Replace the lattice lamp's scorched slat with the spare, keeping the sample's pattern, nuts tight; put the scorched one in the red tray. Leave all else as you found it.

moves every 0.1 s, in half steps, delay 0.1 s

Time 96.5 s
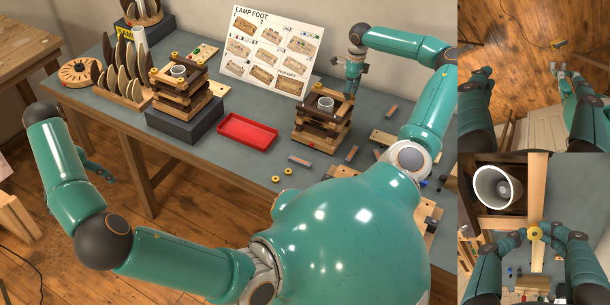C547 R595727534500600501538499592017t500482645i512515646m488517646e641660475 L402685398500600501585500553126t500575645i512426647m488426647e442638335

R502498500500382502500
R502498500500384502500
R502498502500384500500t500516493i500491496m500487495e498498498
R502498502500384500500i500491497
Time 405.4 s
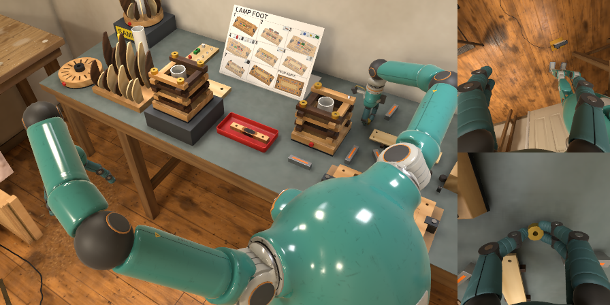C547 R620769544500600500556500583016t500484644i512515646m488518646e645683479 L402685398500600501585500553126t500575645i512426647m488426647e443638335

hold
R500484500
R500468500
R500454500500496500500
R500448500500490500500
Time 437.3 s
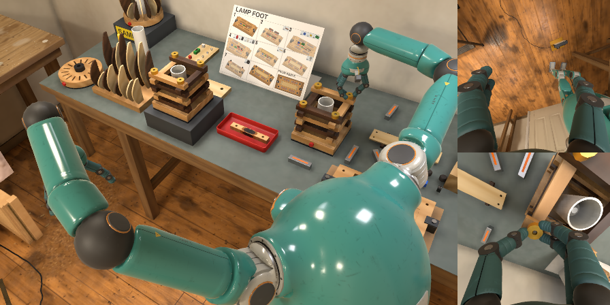C547 R596727534500600500401500516015t500483645i512516646m488516646e644671477 L402685398500600501585500553126t500575645i512426647m488426647e443637335

R498498500502616498500
R498498500500616500500e500492498
R498498500500616500500
R498498500500614498500
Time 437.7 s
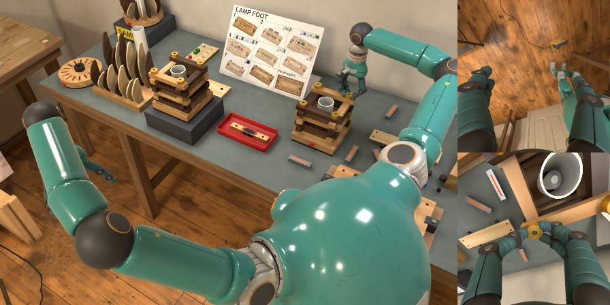C547 R595727533500600500448500585016t500483645i512516646m488516646e644670477 L402685398500600501585500553126t500575645i512426647m488426647e443638335

R498498500500614498500
R498500500502614500500
R500500502502616500500
R500498502500614500500e498494500
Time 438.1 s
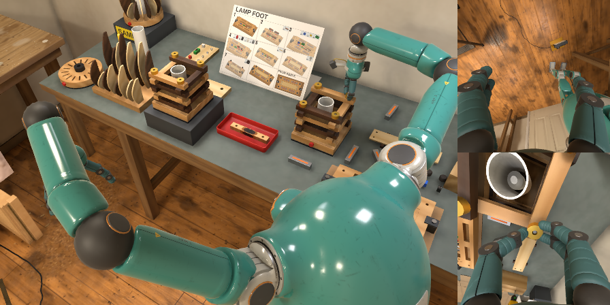C547 R595727533500600500530500596016t500483645i512516646m488516646e644670477 L402685398500600501585500553126t500575645i512426647m488426647e443638335

R500498500500582498500
R500498500500536500500
hold
hold
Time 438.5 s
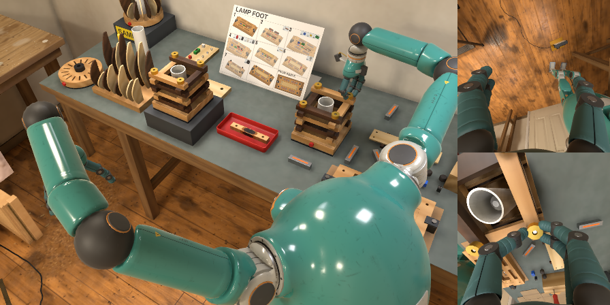C547 R595727534500600500577500564016t500483645i512515646m488516646e644669477 L402685398500600501585500553126t500575645i512426647m488426647e443637335

hold
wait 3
R502496500500540498500
R502496500500574498500
R502496500500556500500
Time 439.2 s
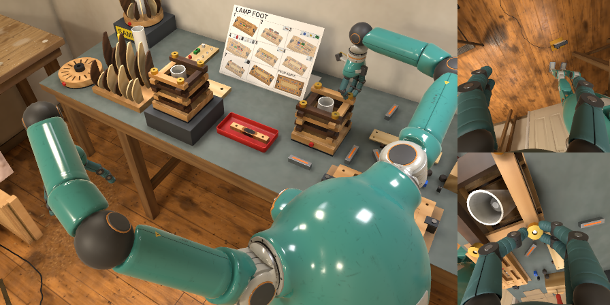C547 R595727534500600500583500556016t500483645i512515646m488516646e644670477 L402685398500600501585500553126t500575645i512426647m488426647e443637335

R502498498500522500500
hold
hold
Rt500514494i500491497m500489496
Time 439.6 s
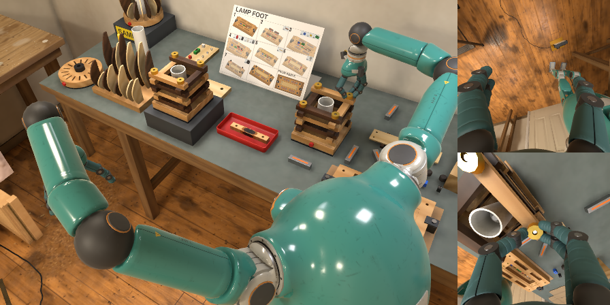C547 R595727534500600500594500535017t500483645i512516646m488517646e644670477 L402685398500600501585500553126t500575645i512426647m488426647e443637335

R502496498t500505498i500497499m500496499
Rt500499500i500501500m500501500
Rt500498500i500502500m500502500
Rt500498500i500503500m500503500
Rt500497500i500504500m500504500
hold
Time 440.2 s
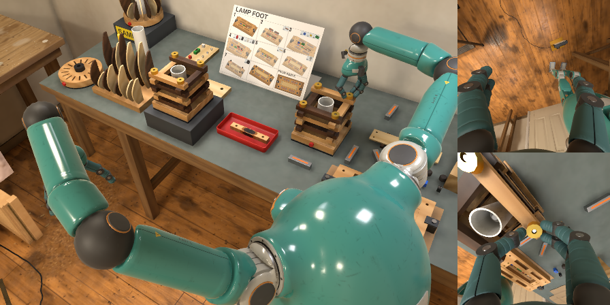C547 R595727533500600500594500534023t500479645i512519647m488519647e644669477 L402685398500600501585500553126t500575645i512426647m488426647e443637335

Ri500503500
Rt500499500m500502500
Rt500499500
Ri500501500
Rt500499500
hold
R500498500
R500494500
R500478500
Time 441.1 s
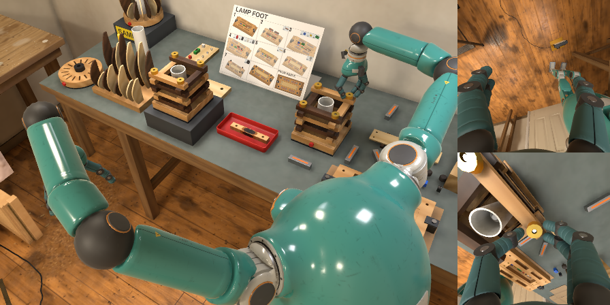C547 R595727533500600500594500533030t500476645i512523647m488523647e644670477 L402685398500600501585500553126t500575645i512426647m488426647e443637336

R500458500t500497500i500504500m500503500
R500430502
R500410502i500503500
R498410500
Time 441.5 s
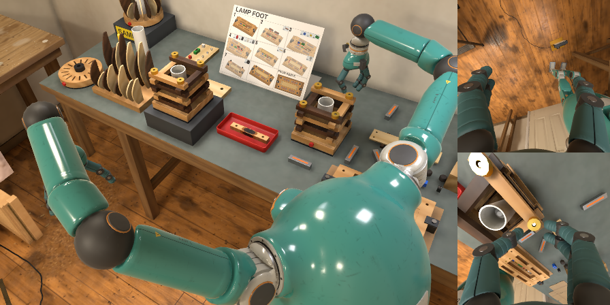C547 R595718534500600500594500533034t500474646i512525647m488525647e643668477 L402685398500600501585500553126t500575645i512426647m488426647e443637336

R498422500e483476504
R500444500
R500464500
R500484500
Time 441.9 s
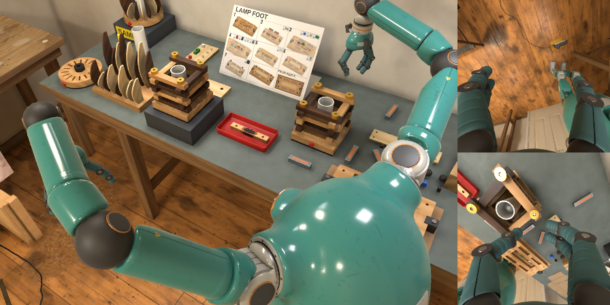C547 R595701533500600500594500534036t500473646i512526647m488526647e640663477 L402685398500600501585500553126t500575645i512426647m488426647e443637335

hold
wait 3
R500502502
hold
R500502502
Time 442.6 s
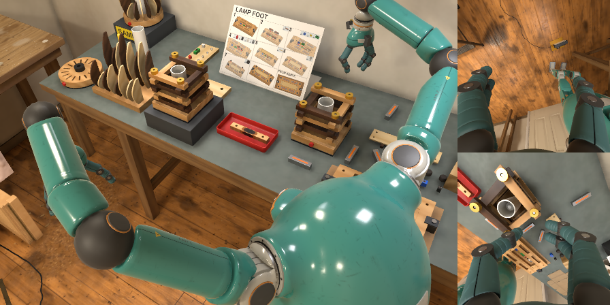C547 R595699533500600500594500534036t500473646i512526647m488526647e639663478 L402685398500600501585500553126t500575645i512426647m488426647e443637336

hold
hold
hold
hold
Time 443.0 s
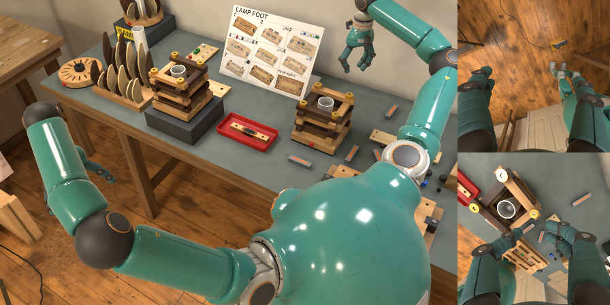C547 R595699534500600500594500534036t500473646i512526647m488526647e639663478 L402685398500600501585500553126t500575645i512426647m488426647e443637335

hold
hold
hold
hold
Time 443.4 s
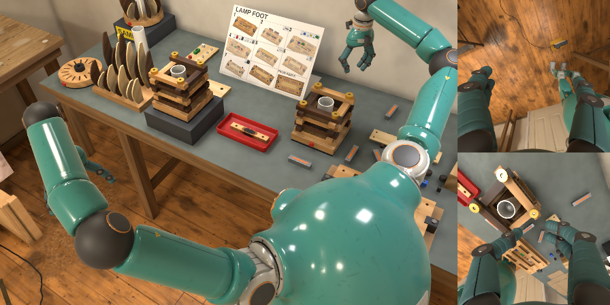C547 R595699534500600500594500534036t500473646i512526647m488526647e639663478 L402685398500600501585500553126t500575645i512426647m488426647e443637335

done
